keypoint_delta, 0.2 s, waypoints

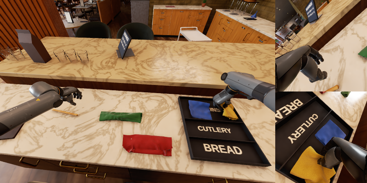R 554 590 425, 50 86 -5, -86 50 6, 0, tips 14 37 124, 24 50 125, 6 54 126, -13 48 121. L -389 543 449, 0 100 3, -18 3 -98, 35, tips 17 -21 123, 26 -72 125, 6 -72 124, -15 -73 121. Base. Head 6 46. Camera 645, 0 72 70, 100 0 0

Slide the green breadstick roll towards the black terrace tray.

R491511500484510503483508503t507531486i498482491m500488494r500500500 L500500500499500495499500504t500500500i500499500m500500500r500500500 B500500500 E499500
